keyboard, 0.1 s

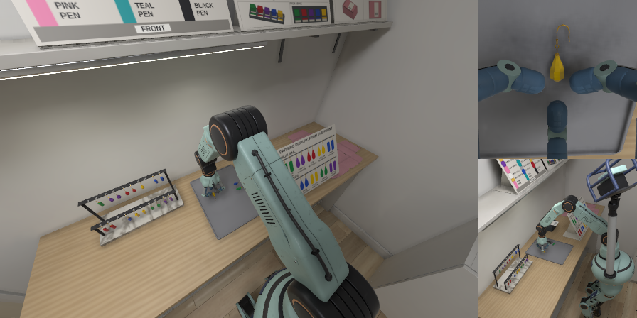R -138 709 486, 1 100 -1, -100 1 4, 23, tips 0 -20 132, 17 10 133, -17 10 132. Base. Camera 739, 0 69 72, 100 0 0

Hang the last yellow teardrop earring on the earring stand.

> f7 x1
